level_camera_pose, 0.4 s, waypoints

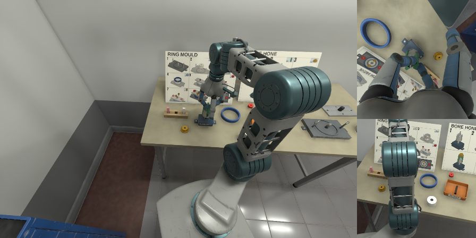R 151 503 506, 0 100 0, -100 0 7, 4, tips 0 -12 156, 97 0 156, 0 12 157, -97 0 156. Camera 653, 0 77 64, 100 0 0
R538626377500600500400500507004t500500500i500500500m500500500r500500500

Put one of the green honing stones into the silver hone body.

R538631377500600500400500507000t500512493m500479487
